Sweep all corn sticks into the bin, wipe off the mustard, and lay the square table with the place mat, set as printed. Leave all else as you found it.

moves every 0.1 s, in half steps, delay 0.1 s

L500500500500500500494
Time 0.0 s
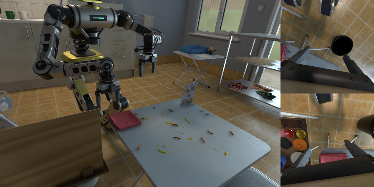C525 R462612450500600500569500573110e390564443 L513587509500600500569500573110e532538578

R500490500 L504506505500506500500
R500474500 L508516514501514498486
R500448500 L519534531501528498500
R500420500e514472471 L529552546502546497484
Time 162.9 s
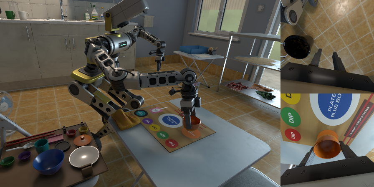C525 R562611410520597488549500587076e479566424 L544609610500600500535500594036e495533659

R504526500501498498515
R498516499
hold
hold
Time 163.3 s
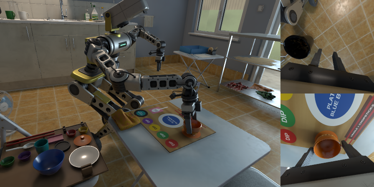C525 R563615410521597489548500587091e480568426 L544609610500600500535500594036e495533659

hold
hold
hold
R500484500
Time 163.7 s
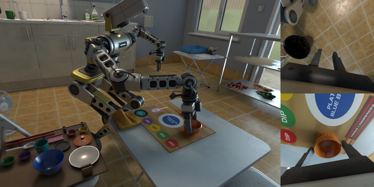C525 R563615410521597489548500587091e480568426 L544609610500600500535500594036e495533659

R498468499500500500497
R491460500500498500500
R477466501500494500490
R445474504500486500500
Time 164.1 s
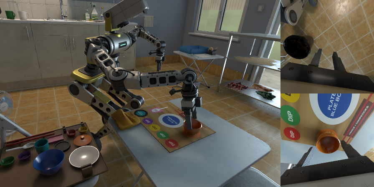C525 R562609410521597489548500588079e480566424 L544609610500600500535500594036e495533659

R411484503500480500489e408500451
R391494503500476500500
R378500505500472500489
R375502506502470501500
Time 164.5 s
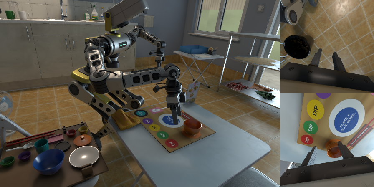C525 R542606410524597492533500594057e462566415 L544609610500600500535500594036e495534659

R375502506501470503488
R375504506501470503500
R373504507502470501492
R373504507502470501500
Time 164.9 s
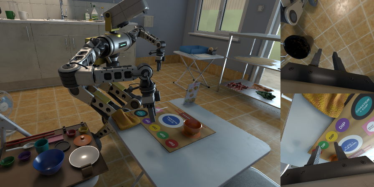C525 R519606411524597496515501599044e434559410 L544609610500600500535500594036e495533659

R373502507502470501500
R374502505502470501500e397384546
R375502506500472500500
R378506505500472500500
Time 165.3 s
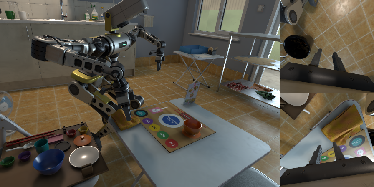C525 R488607413524597502489500599036e408535416 L544609610500600500535500594036e495533659

R383514504502472501500
R393532502502474501500
R401550505500476500500
R401562505500476500500
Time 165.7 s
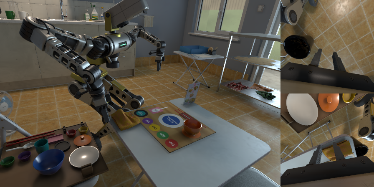C525 R464612414523597507471500596036e394520429 L544609610500600500535500594036e495533659

R400568504499476502500
R400568504499476502500
R408562506500478500500
R430546502500484500500
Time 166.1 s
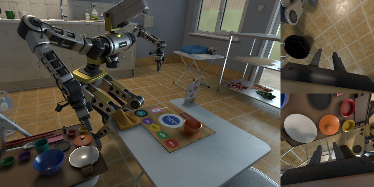C525 R445624414522597511456500590036e389519434 L544609610500600500535500594036e495533659

R456530501499490502500
R478514502
hold
R500500500500498500500
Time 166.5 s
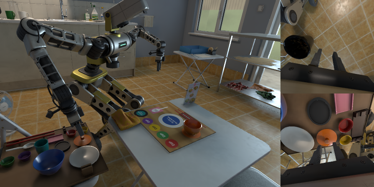C525 R434632415521597512449500586036e387521435 L544609610500600500535500594036e495533659

hold
hold
R502508501
R503518502
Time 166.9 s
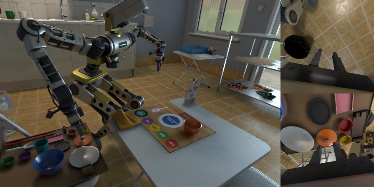C525 R434632415521597512448500586036e387522435 L544609610500600500535500594036e495533659

R503530502
R503538502
R502534501
R500524500
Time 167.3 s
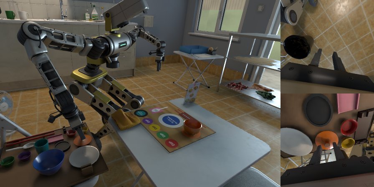C525 R435638415521597512448500586036e389525431 L544609610500600500535500594036e495533659

hold
hold
hold
R500500500500500500464
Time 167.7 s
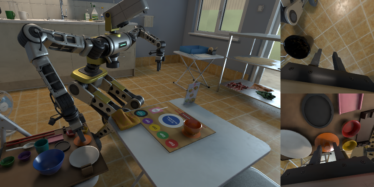C525 R435641415521597512448500586036e391527430 L544609610500600500535500594036e495533659

hold
hold
hold
R500492500
R500478500
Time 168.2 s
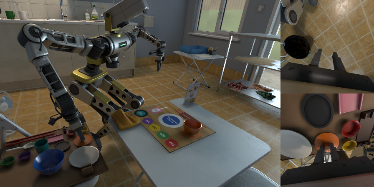C525 R435641415521597512448500586019e391526430 L544609610500600500535500594036e495533659

R500466500
R500462500
R500470500
hold
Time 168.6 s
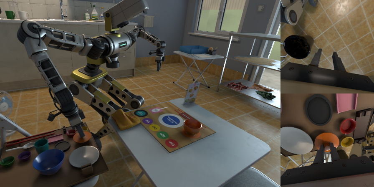C525 R435634415521597512448500586019e388523433 L544609610500600500535500594036e495533659

hold
hold
R512488495
R527472492
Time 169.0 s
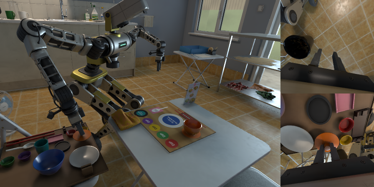C525 R435633415521597512448500586019e388522434 L544609610500600500535500594036e495533659

R551452487
R570434482
R582420480
R586416481
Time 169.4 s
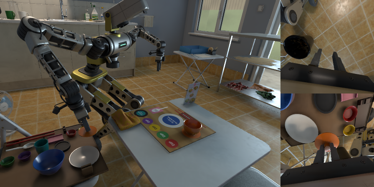C525 R445623412521597512448500586019e389520434 L544609610500600500535500594036e495533659

R588418482
R588426482
R588448485
R593472485
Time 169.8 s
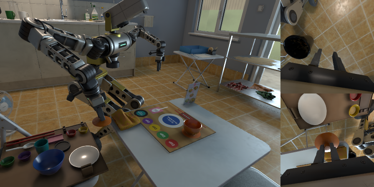C525 R461607409521597512448500586019e393521429 L544609610500600500535500594036e495533659

R606488486500500500500
R620496487
R625498489
R624498491
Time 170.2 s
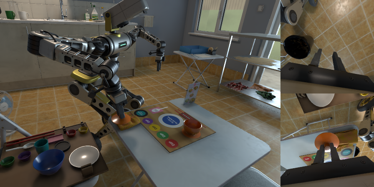C525 R486601406520597513448500586019e407534417 L544609610500600500535500594036e495533659

R625498494
R626498499e626586483
R627496502
R626494504
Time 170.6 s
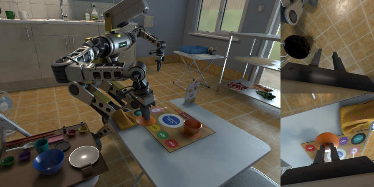C525 R510601404520597513449499586019e431556410 L544609610500600500535500594036e495534659

R626498508
R627498511
R625496515
R618496515
